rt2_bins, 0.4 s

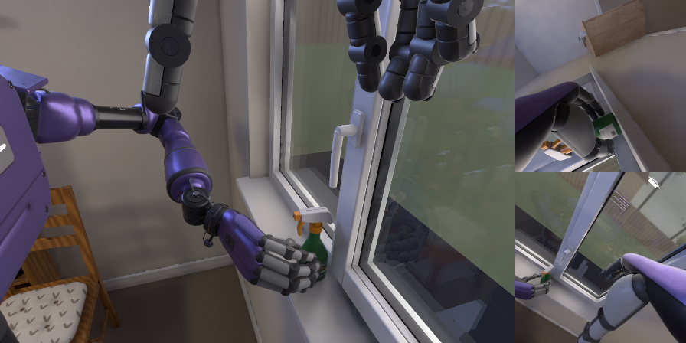R 522 -209 587, 0 0 -100, 100 0 0, 168, tips 26 -19 216, 37 182 218, 7 183 219, -22 184 213, -49 181 180. L 699 61 50, 95 -18 -25, 18 98 0, 74, tips 27 -32 217, 37 -132 219, 7 -132 219, -22 -133 213, -48 -136 191. Camera 432 -453 636, 24 85 -48, 96 -27 -1

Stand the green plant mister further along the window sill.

0 128 128 128 128 128 128 0 128 128 128 128 128 128 128 128 128 128 128 128 128 128 128 135 127 125 128 128 128 143 128 128 128 128 128 128 128 128 128 128 128 128 128 128 128
